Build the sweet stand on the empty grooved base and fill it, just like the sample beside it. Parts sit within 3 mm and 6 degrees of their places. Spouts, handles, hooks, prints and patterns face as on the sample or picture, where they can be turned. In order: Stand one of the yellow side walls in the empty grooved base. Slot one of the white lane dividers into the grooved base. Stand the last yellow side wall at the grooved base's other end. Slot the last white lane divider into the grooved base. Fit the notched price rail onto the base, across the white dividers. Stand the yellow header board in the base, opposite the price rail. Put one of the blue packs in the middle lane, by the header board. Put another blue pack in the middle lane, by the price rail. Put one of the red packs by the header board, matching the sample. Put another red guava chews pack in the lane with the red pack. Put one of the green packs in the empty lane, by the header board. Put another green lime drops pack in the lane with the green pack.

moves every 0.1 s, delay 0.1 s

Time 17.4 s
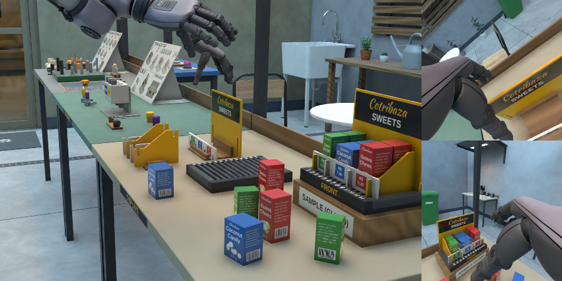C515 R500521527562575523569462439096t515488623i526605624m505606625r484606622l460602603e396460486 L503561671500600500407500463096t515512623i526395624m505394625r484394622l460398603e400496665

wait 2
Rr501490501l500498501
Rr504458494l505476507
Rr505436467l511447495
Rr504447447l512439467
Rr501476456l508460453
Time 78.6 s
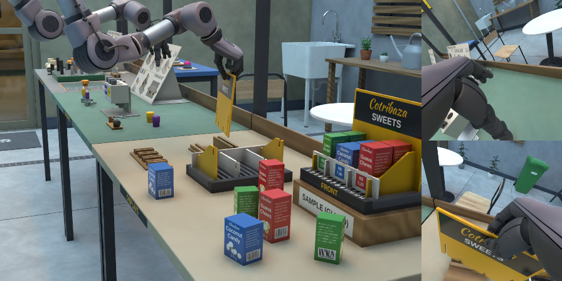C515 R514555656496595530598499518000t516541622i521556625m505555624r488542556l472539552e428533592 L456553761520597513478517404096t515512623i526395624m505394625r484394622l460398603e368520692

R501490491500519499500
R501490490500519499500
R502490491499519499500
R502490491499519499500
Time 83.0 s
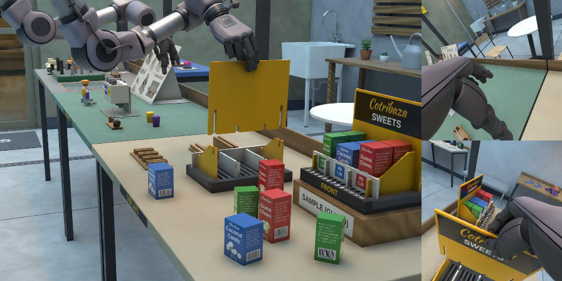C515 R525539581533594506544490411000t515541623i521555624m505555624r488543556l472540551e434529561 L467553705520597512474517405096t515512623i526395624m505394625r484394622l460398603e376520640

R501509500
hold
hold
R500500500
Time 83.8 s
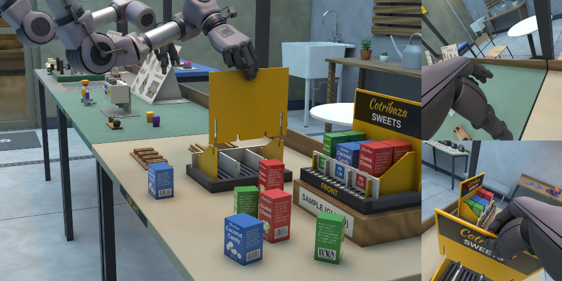C515 R525544581535594505545489411000t515541623i521555624m505555624r488543556l472540551e432530560 L467553705520597512474517405096t515512623i526395624m505394625r484394622l460398603e376520640

R500504500499502500500
R500510500499503500500
R500515500
R500519499
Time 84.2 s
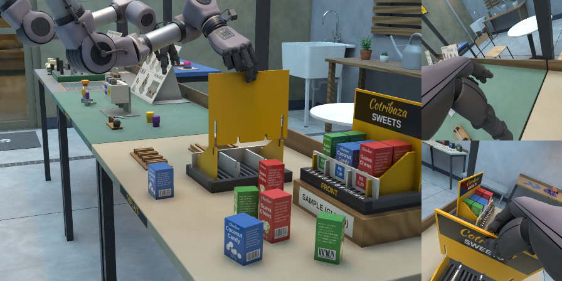C515 R525546581535594504543488411000t515541623i521555624m505555624r488543556l472540551e431530561 L467553705520597512474517405096t515512623i526395624m505394625r484394622l460398603e376520640

R500521499
R500521500
R500520501
R500520500
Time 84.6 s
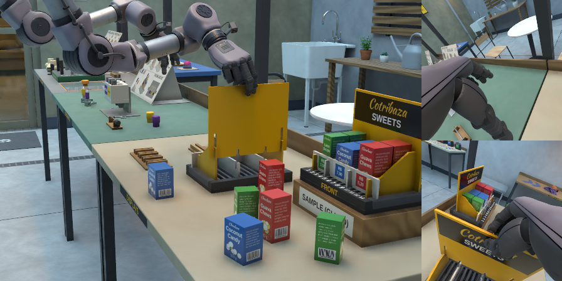C515 R525554581535594504543488410000t515541623i521555624m505555624r488543556l472540551e430531560 L467553705520597512474517405096t515512623i526395624m505394625r484394622l460398603e376520640

R500517500
R500514500
R500511500
R500511500
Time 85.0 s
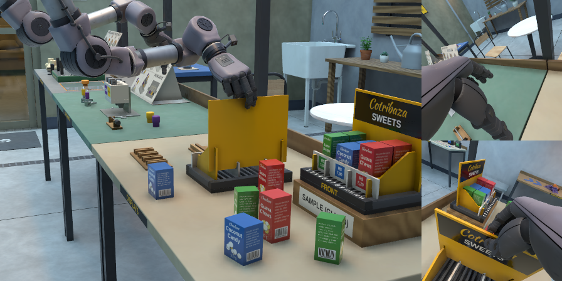C515 R525562581535594504543488410000t515541623i521555624m505555624r488543556l472540551e429531559 L467553705520597512474517405096t515512623i526395624m505394625r484394622l460398603e376520640

R500510500
R500508500
R500505500
hold
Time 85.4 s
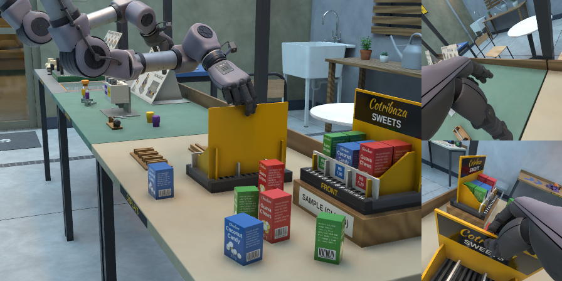C515 R525567581535594504543488410000t515541623i521555624m505555624r488543556l472540551e428531559 L467553705520597512474517405096t515512623i526395624m505394625r484394622l460398603e376520640

Rt502519492i499486494
hold
Rt502515494i499490495m500492496
Rt501505498i500497499m500497499
Rt500500499i500501500m500501500
R500500500t500499500
Ri500501500m500501500
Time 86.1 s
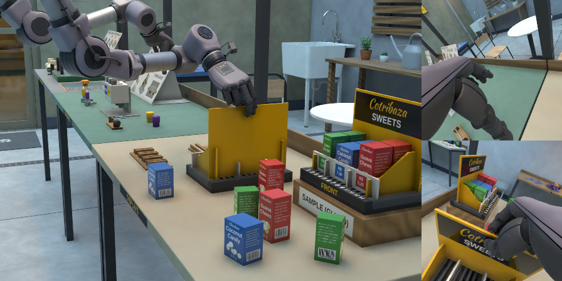C515 R525567581535594504543488410001t516540623i521556625m505555625r488543556l472540551e428531559 L467553705520597512474517405096t515512623i526395624m505394625r484394622l460398603e376520640

Rt500499500i500501500m500501500
R500499500t500498500i500503500m500503500
R497493500t500496500i500504500m500504500
R495485499
R494479494500501501500t500496501m500503500r500498504l500499504
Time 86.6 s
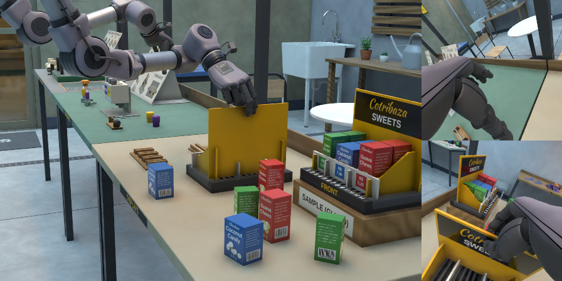C515 R524566581535594504543488410008t516537623i522560625m505559625r488543556l472540551e428532559 L467553705520597512474517405096t515512623i526395624m505394625r484394622l460398603e376520640

R494475487499500502500t500496501m500502500r500499505
R496478473498500503500i500501500m500502500r500499505l500499504
R499485460498500505500r500499506l500499504
R501492451498500506500l500499504
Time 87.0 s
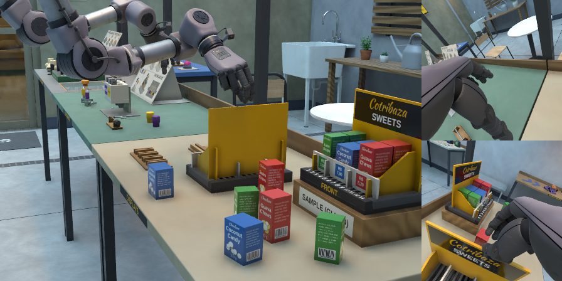C515 R522557575532595503543488410015t515532624i522562625m505562625r488542560l472539554e428533554 L467553705520597512474517405096t515512623i526395624m505394625r484394622l460398603e376520640

R501497448497500506500t500499501r500499504l500499504
R500500447497500506500
R500500449497500506500l500499501
R500501448497500506500
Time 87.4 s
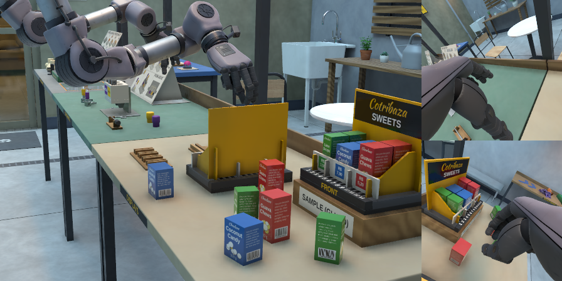C515 R521555554524597500544489411017t515531624i522562625m505562625r489540565l473538559e432533535 L467553705520597512474517405096t515512623i526395624m505394625r484394622l460398603e376520640

R500504447497500506500
R500510449497500506500
R500517450497500506500
R500524454497500506500
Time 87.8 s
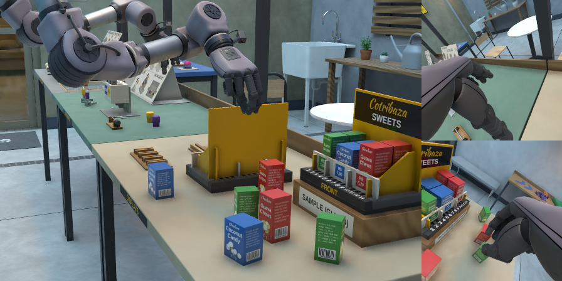C515 R521557532516599496545489411017t515531625i522562625m505563625r489540566l473537559e435527512 L467553705520597512474517405096t515512623i526395624m505394625r484394622l460398603e376520640

R500529457498500505500
R500530463498500504500
R500527469499500504500
R500520478499500503500
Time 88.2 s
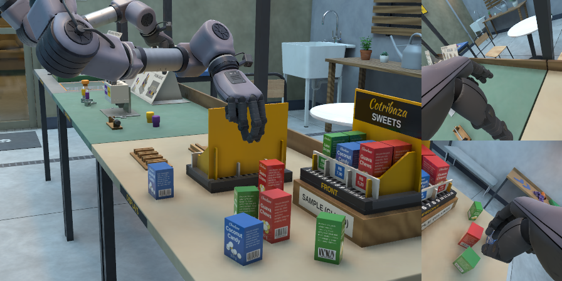C515 R521568514508599492546489412017t515531625i522562625m505563625r489540566l473537559e434521497 L467553705520597512474517405096t515512623i526395624m505394625r484394622l460398603e376520640

R500513485
R499507493
hold
R500500500
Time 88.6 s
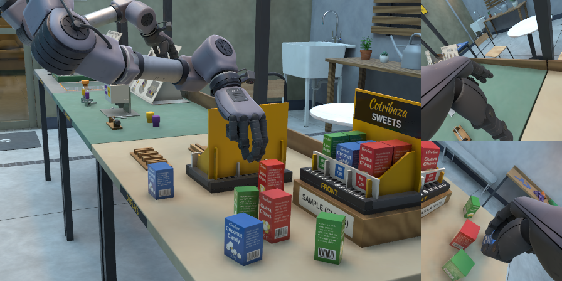C515 R520575507506599492546490412017t515531625i522562625m505563625r489540566l473537559e433519494 L467553705520597512474517405096t515512623i526395624m505394625r484394622l460398603e376520640

hold
Ri500501501
Rt500495501i501507502m500497498
Rt499483502i502520503m500486486
Rt499468501i503533501m500482469
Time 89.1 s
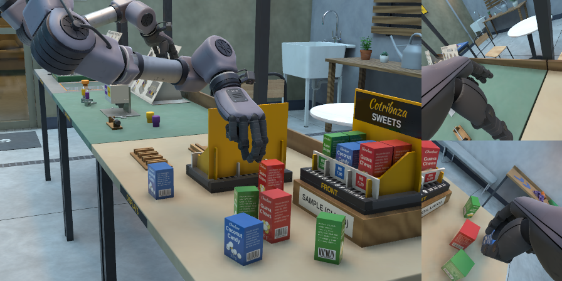C515 R520575507506599492546490412020t515529625i522566626m505561624r489540566l473537559e433519494 L467553705520597512474517405096t515512623i526395624m505394625r484394622l460398603e376520640

Rt500463498i503534498m500485458
Rt500472496i502523496m500495465
Rm500500481
Rt500494498m500500493
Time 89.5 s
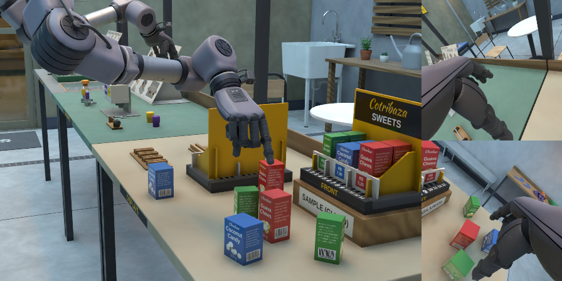C515 R520575507506599492546490412067t515491624i526602625m505543579r489540566l473537559e433519494 L467553705520597512474517405096t515512623i526395624m505394625r484394622l460398603e376520640

hold
Rm500500499
Rm500500499
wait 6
R501502494499500503500t500508502i500501500
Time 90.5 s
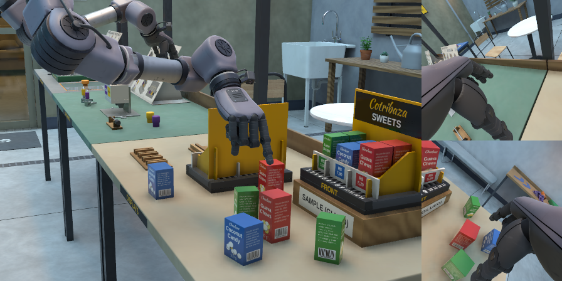C515 R520575507506599492546490412070t515488623i525601626m505543574r489540566l473537559e433519494 L467553705520597512474517405096t515512623i526395624m505394625r484394622l460398603e376520640

R503506487498500505500t501511502i500497500
R505509478497500508500i499493500
R505512471497500511500t500506500i499491499
R506515464496499513500t500504500i500498499
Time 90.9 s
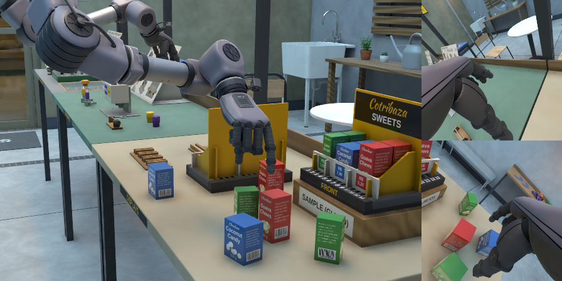C515 R521578500497599489547492412057t516498625i525595626m505543574r489540566l473537559e436518494 L467553705520597512474517405096t515512623i526395624m505394625r484394622l460398603e376520640

R506517461496499514500t500503500i500498500
R504518466496500513500t500508501i500493501m500500499
R502518474496500510500t500501500i500498500m500501500
R499518485t500506500i500494500m500500499
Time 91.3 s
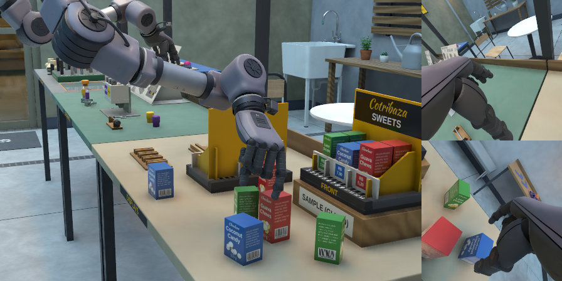C515 R522585485478596484549497413048t515504625i524589626m505543574r489540566l473537559e442517497 L467553705520597512474517405096t515512623i526395624m505394625r484394622l460398603e376520640

R497515492499499502500t499498499i500503499m500500501
R498508497i500502500
R499503499
Rt500498500
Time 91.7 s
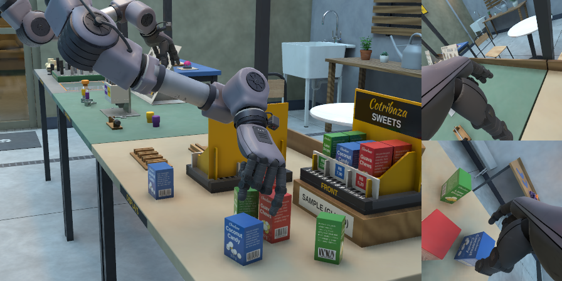C515 R521590482474595482549497413049t515503624i524590626m505543574r489540566l473537559e443518501 L467553705520597512474517405096t515512623i526395624m505394625r484394622l460398603e376520640

hold
hold
hold
R501499500
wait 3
R498505499t500502500i500499500
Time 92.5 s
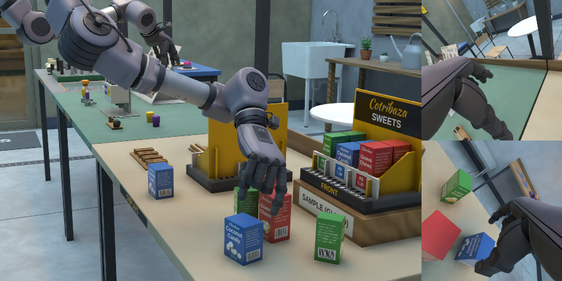C515 R522589482475595482549497413051t515502624i525591626m505543575r489540566l473537559e443518501 L467553705520597512474517405096t515512623i526395624m505394625r484394622l460398603e376520640

R497511499t500504500i499496500
R495518498i500497500m500500499
R495520497t500501500i500500499
R495518497500500499500t500501500i500501500
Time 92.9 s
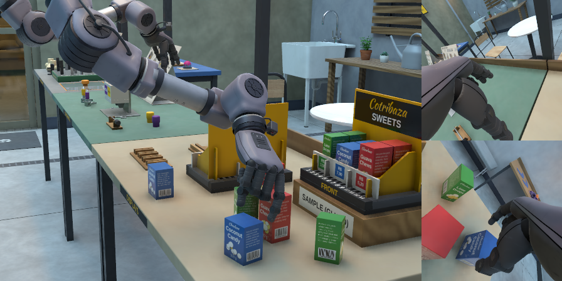C515 R520593481475595482549497413046t515505624i524588626m505543575r489540566l473537559e443519503 L467553705520597512474517405096t515512623i526395624m505394625r484394622l460398603e376520640

R496513498t501505500i500496500
Rt500501500i500498500m500500501
R499502499
hold
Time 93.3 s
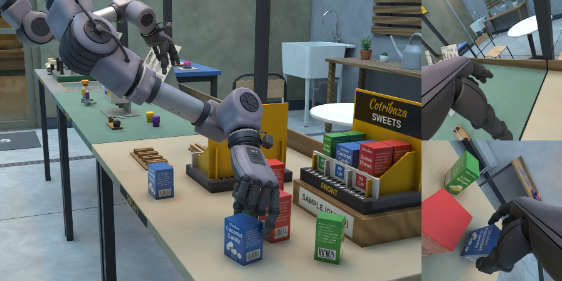C515 R519599480475595482549497413042t515508624i524586626m505543574r489540566l473537559e442521506 L467553705520597512474517405096t515512623i526395624m505394625r484394622l460398603e376520640

Rt500501500i500498500
Rt500504500i499494500
hold
Ri500495500
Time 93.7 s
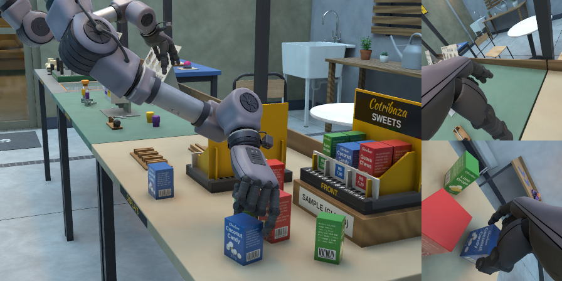C515 R519599480475595482549497413042t515507624i524585625m505543575r489540566l473537559e442521506 L467553705520597512474517405096t515512623i526395624m505394625r484394622l460398603e376520640

Rt500503500i500495500
hold
Rt500499500i500499500
Rt500504500i499495500m500500499
Rt500509500i499491499m500500497r500500497l500500498
Rt501512500i499489499
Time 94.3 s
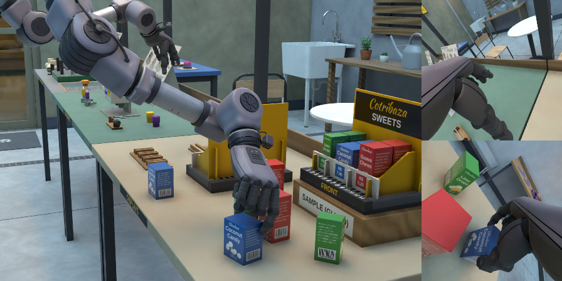C515 R519599480475595482549497413037t515509624i523580626m505543575r489540566l473537559e442521506 L467553705520597512474517405096t515512623i526395624m505394625r484394622l460398603e376520640

R500499501m500500497r500500497l500500497
R500493501t501512499i499488499m500500497r500500497
R499485501m500500497l500500498
R496478504500498500500i499488498m500500497r500500497l500500498
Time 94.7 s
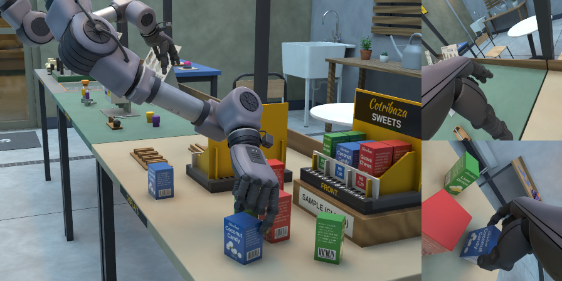C515 R519598481476595482549497413035t514511625i523579626m505544571r489541562l473537556e442521505 L467553705520597512474517405096t515512623i526395624m505394625r484394622l460398603e376520640

R490475511500496500500
R482472520500493500500t502512499m500500497r500501497l500501498
R475469527500491501500
R472467530500490501500m500500497r500501498l500501498
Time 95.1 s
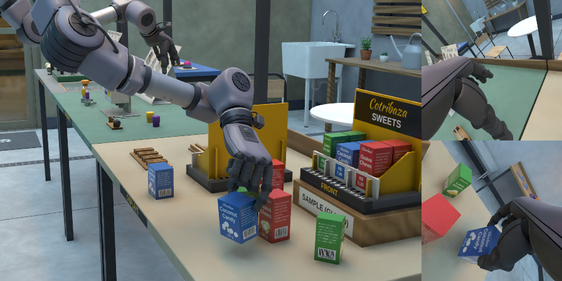C515 R515588485477595480554496416035t514511625i523578626m505544568r488541559l473538554e436518493 L467553705520597512474517405096t515512623i526395624m505394625r484394622l460398603e376520640

R471466532501490501500
R471467532501490501500m500501497r500501498l500501498
R471466532500490501500
R473466534500489501500
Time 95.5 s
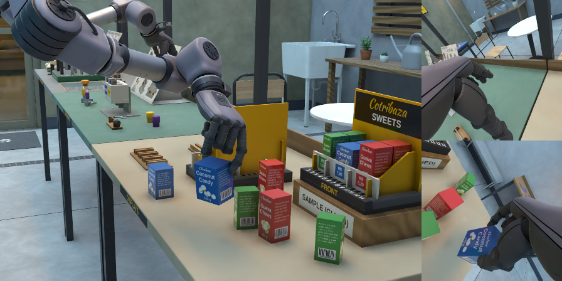C515 R503574498480595477566496425035t514511625i523578626m505544564r488542557l473539552e429511481 L467553705520597512474517405096t515512623i526395624m505394625r484394622l460398603e376520640

R475467536500489501500
R479470540500488501500
R484472544500486501500
R491475549501484501500
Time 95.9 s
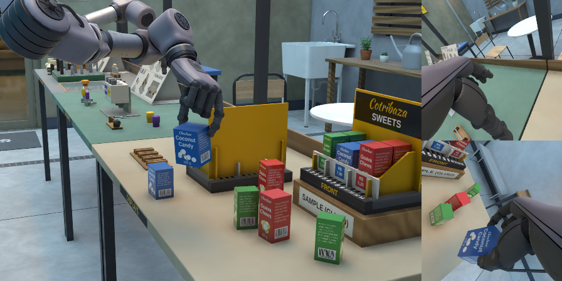C515 R492560513484595474578496437035t514511625i523578626m505545563r488542556l472539551e425512480 L467553705520597512474517405096t515512623i526395624m505394625r484394622l460398603e376520640

R497479550500484500500
R503482552500483500500
R507486553500483500500
R511488551500483500500
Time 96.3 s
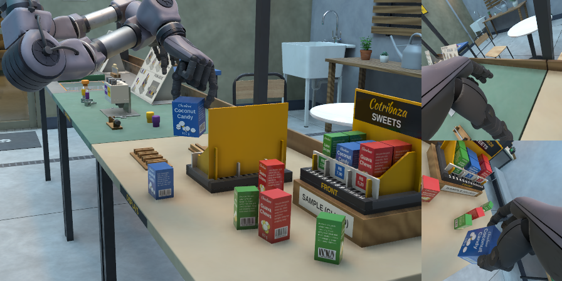C515 R491551534490595471591497458035t514511625i523578626m505545563r488542556l472539551e417530504 L467553705520597512474517405096t515512623i526395624m505394625r484394622l460398603e376520640

R511488553500483500500
R511488552500483500500
R511489551500483500500
R512489551500482500500
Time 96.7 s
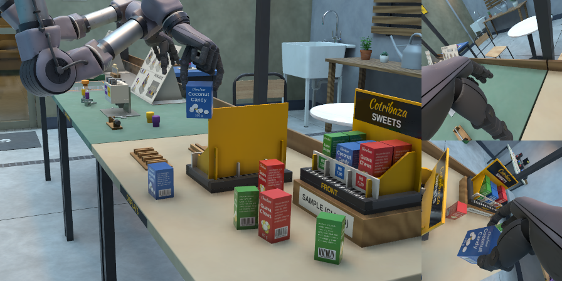C515 R496546556497595470598497481035t514511625i523578626m505545563r488542556l472539551e415537532 L467553705520597512474517405096t515512623i526395624m505394625r484394622l460398603e376520640

R512489553500482500500
R513491553500482500500
R514495552500483500500
R516506546501484500500
